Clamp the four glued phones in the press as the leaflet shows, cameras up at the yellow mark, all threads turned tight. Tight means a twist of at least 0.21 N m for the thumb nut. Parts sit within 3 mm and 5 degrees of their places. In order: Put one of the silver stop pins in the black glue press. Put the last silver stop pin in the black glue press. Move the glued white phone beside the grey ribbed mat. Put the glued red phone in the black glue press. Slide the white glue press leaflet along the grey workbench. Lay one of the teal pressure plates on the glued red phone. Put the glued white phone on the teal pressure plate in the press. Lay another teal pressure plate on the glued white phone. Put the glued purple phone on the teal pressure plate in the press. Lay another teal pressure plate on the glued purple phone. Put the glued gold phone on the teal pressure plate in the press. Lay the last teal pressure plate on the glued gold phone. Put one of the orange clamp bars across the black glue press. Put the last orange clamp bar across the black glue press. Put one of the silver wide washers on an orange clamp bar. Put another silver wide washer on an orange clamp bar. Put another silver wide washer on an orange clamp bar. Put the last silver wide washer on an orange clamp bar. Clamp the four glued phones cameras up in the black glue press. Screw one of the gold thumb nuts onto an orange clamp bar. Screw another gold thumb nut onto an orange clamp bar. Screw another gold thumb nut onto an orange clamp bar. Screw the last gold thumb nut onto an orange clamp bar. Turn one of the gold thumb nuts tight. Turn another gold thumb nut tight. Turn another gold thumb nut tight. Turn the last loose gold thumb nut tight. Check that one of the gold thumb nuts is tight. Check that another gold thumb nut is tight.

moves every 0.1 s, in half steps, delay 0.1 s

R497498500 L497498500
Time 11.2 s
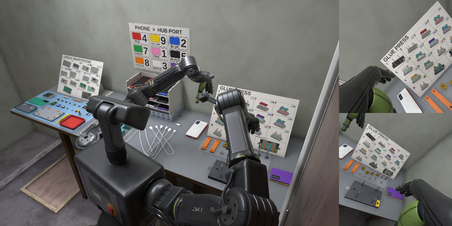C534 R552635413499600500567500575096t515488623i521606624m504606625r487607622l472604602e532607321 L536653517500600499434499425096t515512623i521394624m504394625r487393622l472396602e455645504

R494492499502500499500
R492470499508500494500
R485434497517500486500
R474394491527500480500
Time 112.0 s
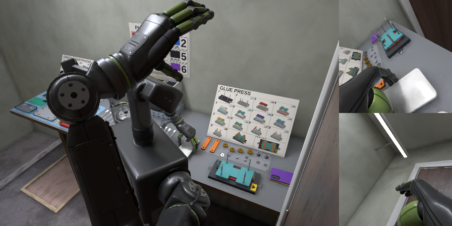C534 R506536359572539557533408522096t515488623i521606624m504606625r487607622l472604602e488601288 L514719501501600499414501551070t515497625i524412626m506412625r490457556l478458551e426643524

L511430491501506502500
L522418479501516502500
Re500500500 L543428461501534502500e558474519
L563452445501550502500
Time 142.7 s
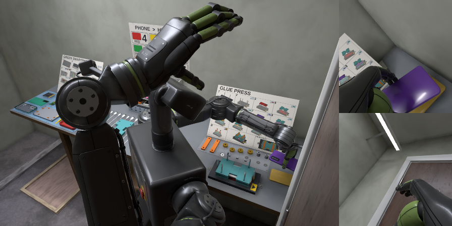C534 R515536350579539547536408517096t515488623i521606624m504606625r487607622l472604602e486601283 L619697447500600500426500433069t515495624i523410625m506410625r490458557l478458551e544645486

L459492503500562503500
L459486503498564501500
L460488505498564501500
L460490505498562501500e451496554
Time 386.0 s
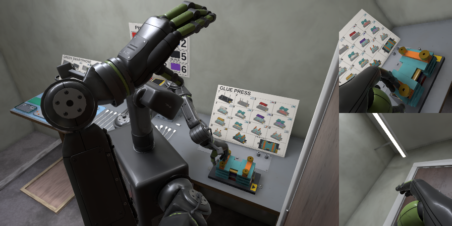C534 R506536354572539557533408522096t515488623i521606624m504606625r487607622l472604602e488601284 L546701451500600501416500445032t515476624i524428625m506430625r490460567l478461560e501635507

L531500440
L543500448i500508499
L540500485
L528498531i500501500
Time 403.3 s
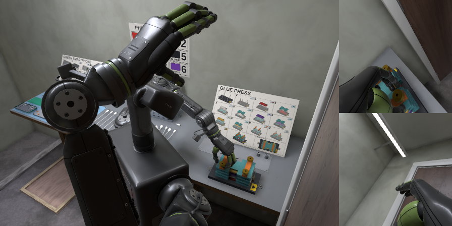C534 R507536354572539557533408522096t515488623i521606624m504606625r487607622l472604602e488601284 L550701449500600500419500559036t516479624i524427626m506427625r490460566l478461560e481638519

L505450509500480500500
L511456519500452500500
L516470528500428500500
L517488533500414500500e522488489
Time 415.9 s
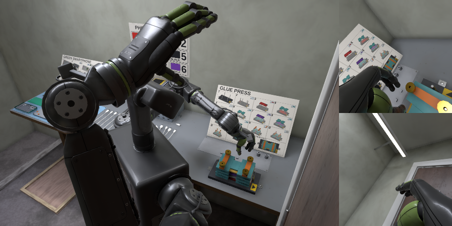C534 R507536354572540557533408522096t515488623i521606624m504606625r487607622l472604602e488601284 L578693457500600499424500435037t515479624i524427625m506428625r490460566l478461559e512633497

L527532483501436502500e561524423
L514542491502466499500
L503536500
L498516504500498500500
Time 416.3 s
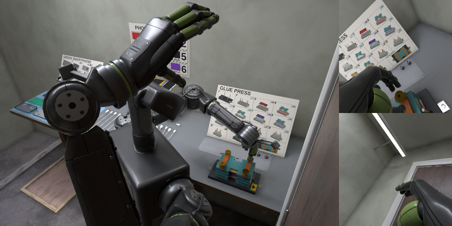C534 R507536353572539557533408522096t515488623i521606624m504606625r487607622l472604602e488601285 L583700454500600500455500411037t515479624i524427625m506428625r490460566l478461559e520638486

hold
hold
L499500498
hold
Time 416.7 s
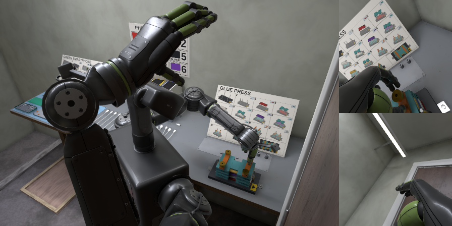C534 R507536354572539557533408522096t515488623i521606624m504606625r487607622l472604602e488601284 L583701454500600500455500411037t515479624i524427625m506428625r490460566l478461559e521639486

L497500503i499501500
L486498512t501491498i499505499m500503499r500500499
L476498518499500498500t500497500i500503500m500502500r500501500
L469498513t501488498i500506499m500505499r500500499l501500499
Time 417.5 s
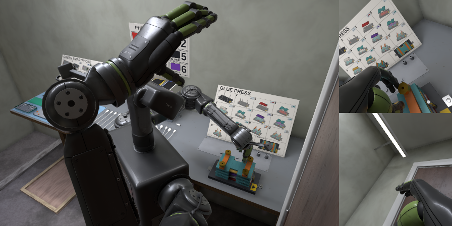C534 R507536354572539557533408522096t515488623i521606624m504606625r487607622l472604602e488601284 L579701454500600500455500411031t515475624i523426626m506431625r490460566l478461560e520639487

L560500478t500501500i501507500
L542500509i500504500e508498485
L509500542m501504499e490492519
L473498552m500501500
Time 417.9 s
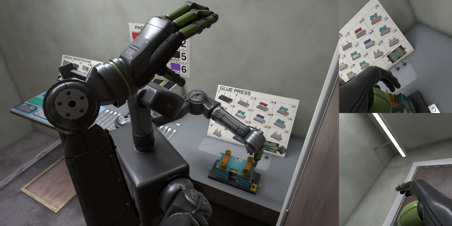C534 R508536353572539557533408522096t515488623i521606624m504606625r487607622l472604602e488601284 L589701453500600500455500411031t515476624i524430626m506430626r490460567l478461560e522639484

L447500539
L441500510
L450500487t492495499
L489498462
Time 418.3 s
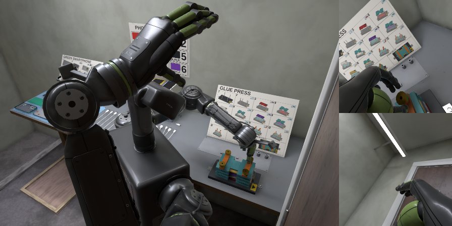C534 R507536354572539557533408522096t515488623i521606624m504606625r487607622l472604602e488601284 L579701458501600500455500411032t516478625i524431625m506430626r490460567l478461560e518639491

L528498456t499499500
L554500465i500502500e533498446
L560500478t501500500i501507499e525498455
L544498505i500504499
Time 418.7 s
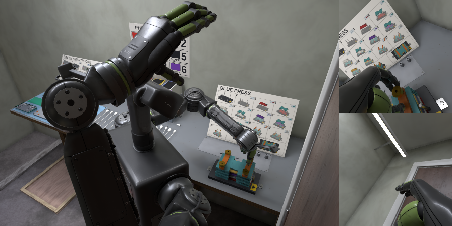C534 R507536354572540557533408522096t515488623i521606624m504606625r487607622l472604602e488601284 L585702452500600500456500410033t514476624i524429626m505426627r490460567l478461560e523639482

L512498539m501504499
L474500550m500501499
L451500538i500499500
L464500507t497499500m500499500
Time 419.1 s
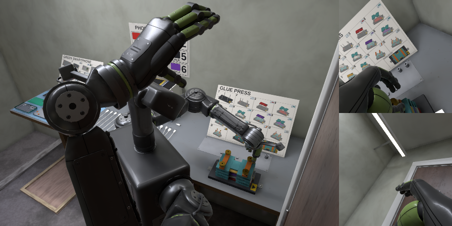C534 R507536353572539557533408522096t515488623i521606624m504606625r487607622l472604602e487601284 L586702457500600499454500411032t521478625i524431625m506431625r490460567l478461560e519639489

L489502483
L502500480t493494499
Lt498498500
Lt500499500
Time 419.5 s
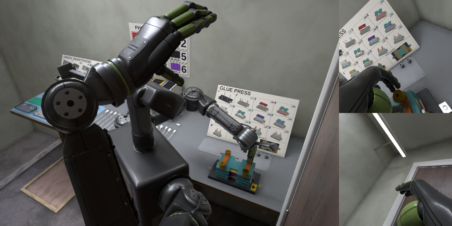C534 R507536354572539557533408522096t515488623i521606624m504606625r487607622l472604602e488601284 L583702455500600500455500411031t514476624i524430625m506430625r490460567l478461560e520639487

Lt501501500
hold
Lt501501500
hold
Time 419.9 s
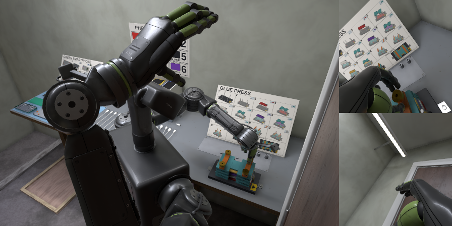C534 R507536354572539557533408522096t515488623i521606624m504606625r487607622l472604602e488601284 L583702455500600500455500411031t514476624i524430625m506430625r490460567l478461560e520639487

L498498501
hold
hold
hold
Lt500494500i500505500m500506500
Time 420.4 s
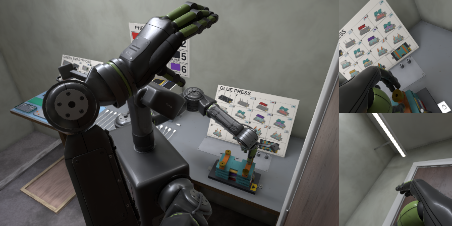C534 R507536354572539557533408522096t515488623i521606624m504606625r487607622l472604602e488601284 L583702455500600500455500411031t515476624i524430625m506430625r490460567l478461560e520639487

Lt500488500i500511500m500512500
Li500511500
Lt501492498i499503499m500503498r500500499l500500499
Lt502480492i498507496m499507495r500500497l501500497
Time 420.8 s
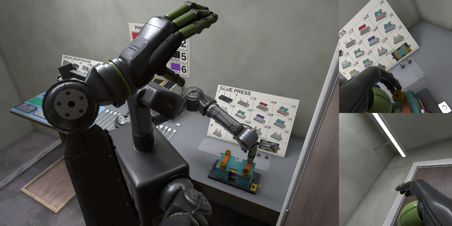C534 R507536354572539557533408522096t515488623i521606624m504606625r487607622l472604602e488601284 L583702455500600500455500411020t515472625i524436626m507437626r490460566l478461560e520639487

Lt504468485i497513494m499512492
L498498501500502500500i498515494m499514493r500500497
L500496503500516500500t504469487i498517495m500515494r500500497l501500498
L501496504500532500500l501500498
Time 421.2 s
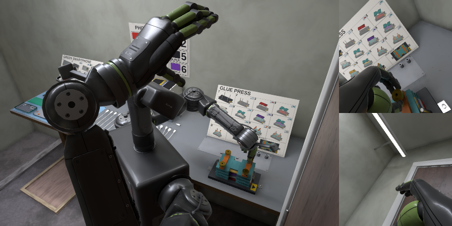C534 R507536354572539557533408522096t515488623i521606624m504606625r487607622l472604602e488601284 L583702455500600500451500413018t515469624i524435625m506437624r490460563l479461557e519639488

L501496504500538500500r500500497l500500498e481488527
L501498502500538500500i497517494r500500497l500500498
L501498502500540500500
L501498502499540498500m499513494r500499497l500499498
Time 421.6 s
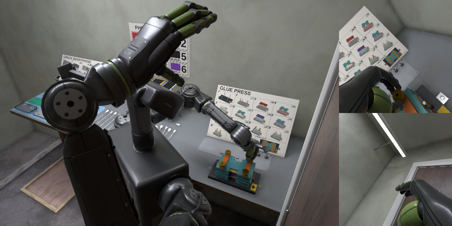C534 R507536354572539557533408522096t515488623i521606624m504606625r487607622l472604602e488601284 L583702455500600500428500430018t518470624i524435625m507438625r490460560l479461554e515638494

L501498502499540498500
L500498500500540500500e478490524
L502498499500540500500t499468486m499512494r500499498l500499498
L502498499500538500500
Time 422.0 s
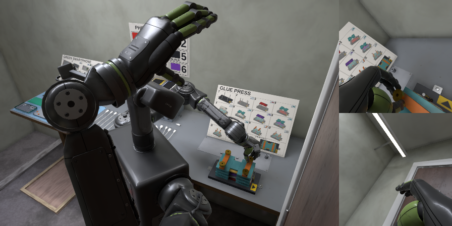C534 R507536354572539557533408522096t515488623i521606624m504606625r487607622l472604602e488601284 L583702456500600500411500454017t519470624i524435625m506439624r490459557l478459552e510637499

L500498500499528498500
L500498500499518498500t497469487m501511495r499498499
L500498500500514500500
L500498500500514500500
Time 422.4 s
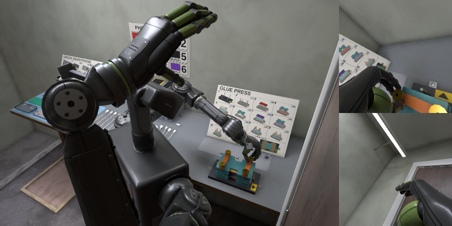C534 R507536354572539557533408522096t515488623i521606624m504606625r487607622l472604602e488601284 L583702455500600500405500469017t519469624i524435625m505439625r490457556l478459551e508637502

L502498499500514500500
L502498499500516500500t495469487
L502498499498524501500
L500498500498532501500
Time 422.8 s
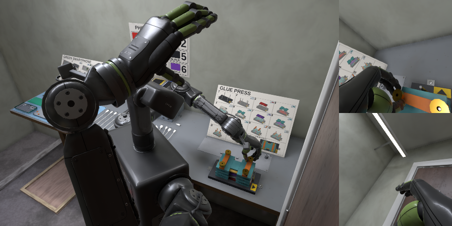C534 R507536354572539557533408522096t515488623i521606624m504606625r487607622l472604602e488601284 L583702455500600500402500482017t518469624i524435625m505439625r490457556l478459551e506637504

L500498500500528500500
L500498500500518500500
L500498500499514498500e494496505
L500498500499514498500t495469486
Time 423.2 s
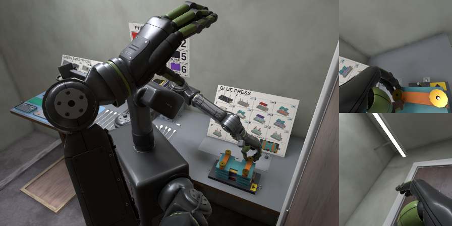C534 R507536354572540557533408522096t515488623i521606624m504606625r487607622l472604602e488601284 L583702456500600500400500497017t518469624i524435625m505438625r490457556l478459551e504637506

L500498500500514500500
L502498499500516500500
L500498500500524500500
L500498500500532500500
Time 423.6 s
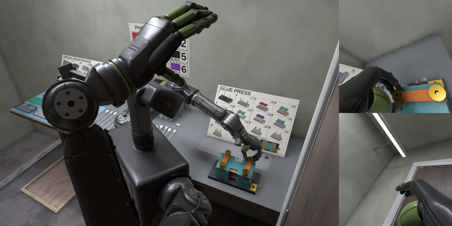C534 R507536354572539557533408522096t515488623i521606624m504606625r487607622l472604602e488601284 L583702455500600500401500510017t517469624i524435625m505438625r490457556l478459551e502637507

L500498500500528500500t495470487
L500498500500518500500
L500498500500514500500
L500498500500514500500
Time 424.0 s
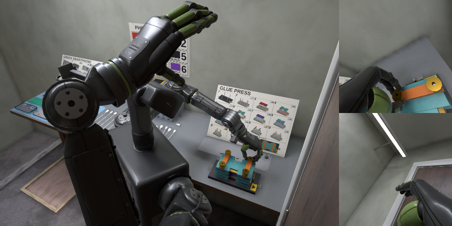C534 R507536354572539557533408522096t515488623i521606624m504606625r487607622l472604602e488601284 L583702456500600500403500526017t516469624i524435625m505438625r490457556l478459551e501638508

L502498499500514500500
L502498499500516500500
L500498500500526500500
L500498500500534500500
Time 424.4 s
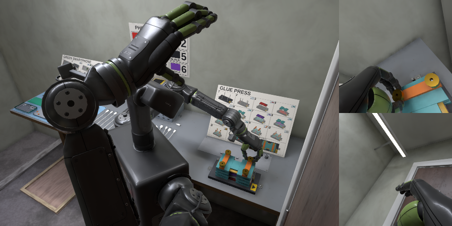C534 R507536354572539557533408522096t515488623i521606624m504606625r487607622l472604602e488601284 L583702456500600500408500538017t516469624i524435625m505438625r490457556l478459551e501638508

L502498499500538500500
L500498500500540500500t495470487
L499498498500540500500
L500498497500540500500
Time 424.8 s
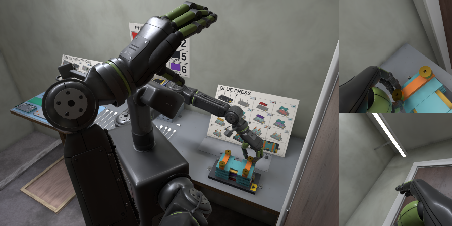C534 R507536354572539557533408522096t515488623i521606624m504606625r487607622l472604602e488601284 L583702456500600500422500562017t516469624i524435625m505438625r490457556l478459551e501643508

L500498497500542500500
L500496497500540500500
L499498496498530501500
L499498498500492500500t493469486m501510495
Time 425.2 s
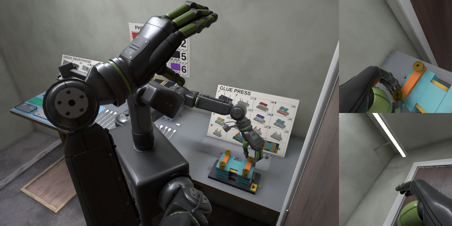C534 R507536354572540557533408522096t515488623i521606624m504606625r487607622l472604602e488601284 L584702456500600500440500580017t518469624i524435625m505440625r490457556l478459551e503647506

hold
hold
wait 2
L499498496500504500500
L496498493500506500500
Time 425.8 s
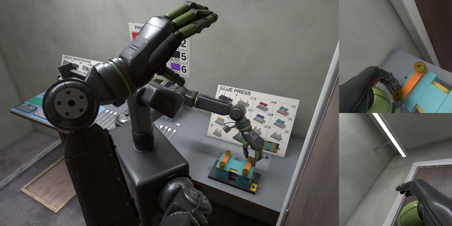C534 R507536354572540557533408522096t515488623i521606624m504606625r487607622l472604602e488601284 L584702456500600500433500575017t516469624i524435625m506439625r490457556l478459551e502646507

L496498493500506500500
L496498493501506502500t492469486
hold
hold
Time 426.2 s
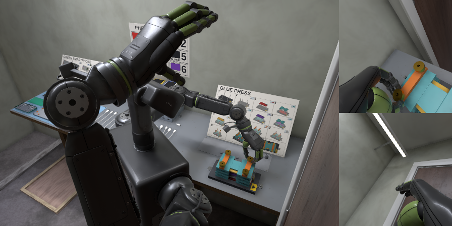C534 R507536354572540557533408522096t515488623i521606624m504606625r487607622l472604602e488601284 L584702456500600500435500576018t516469624i524435625m506439625r490457556l478459551e503646507

L499498498500500500500
hold
hold
hold
